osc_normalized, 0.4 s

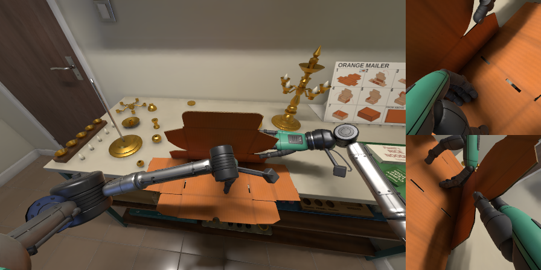R 532 -188 869, 30 31 -90, 0 95 33, 30, tips 56 104 74, 29 143 96, 5 153 102, -18 145 98, -40 123 85. L 415 -38 841, -11 1 -99, -98 17 11, 47, tips 15 -16 124, 21 -77 125, 4 -78 125, -12 -78 122, -27 -80 109. Base. Head 7 33. Camera 148 10 1287, 75 10 -66, 11 -99 -2

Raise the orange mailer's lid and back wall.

[0.416, -0.150, -0.117, 0.168, 0.293, -0.102, 0.39, 0.000, 0.000, 0.000, 0.003, -0.004, 0.007, 0.000, 0.000, 0.000, 0.000, 0.000, 0.000, 0.000, 0.000, 0.000, 0.000, 0.000, 0.000, 0.000, 0.000, 0.000, -0.12, 0.000, 0.000, 0.000, 0.003, -0.006, 0.003, 0.000, 0.000, 0.000, 0.000, 0.000, 0.000, 0.000, 0.000, 0.000, 0.000, 0.000, 0.000, 0.000, 0.000]
